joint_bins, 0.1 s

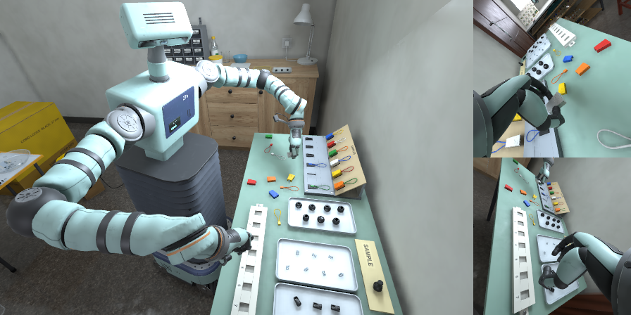R joints 53 90 -44 95 139 -69 -30, 502 -361 163, 1 0 -100, 50 87 1, 15, tips 14 20 91, 14 59 91, 5 36 62. L joints 55 64 -50 105 104 -62 -3, 499 174 66, -3 -2 -100, -44 90 0, 9, tips 15 -24 91, 15 -52 92, 5 -38 53. Torso joints 204. Base. Camera 659 -618 688, -37 69 -62, 90 42 -6

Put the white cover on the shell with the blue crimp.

128 128 128 128 128 128 128 48 128 128 128 128 128 128 128 128 128 136 118 129 100 148 113 107 0 128 128 128 128 128 128 128 128 128 128 128 128 128
